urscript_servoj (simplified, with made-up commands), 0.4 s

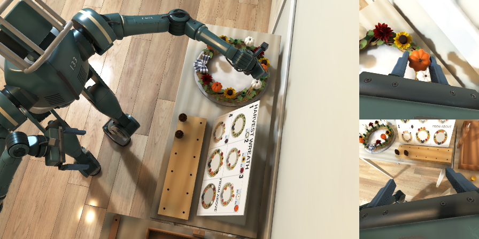R joints 63 51 -23 140 -90 88 25, 357 -120 1126, 47 60 -65, 80 -59 3, 110. L joints 64 58 -54 61 -140 81 69, 556 625 916, 21 53 -82, 94 -35 1, 43. Torso joints 356. Base. Camera 854 -151 2336, -26 25 -93, 73 69 -2
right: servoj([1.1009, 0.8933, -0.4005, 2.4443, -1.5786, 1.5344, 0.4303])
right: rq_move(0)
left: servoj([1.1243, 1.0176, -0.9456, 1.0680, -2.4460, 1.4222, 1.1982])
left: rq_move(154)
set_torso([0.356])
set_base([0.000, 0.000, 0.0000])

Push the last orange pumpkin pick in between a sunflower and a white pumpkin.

left: servoj([1.0993, 0.9739, -0.9535, 0.9355, -2.4590, 1.3050, 1.1713])
left: rq_move(168)
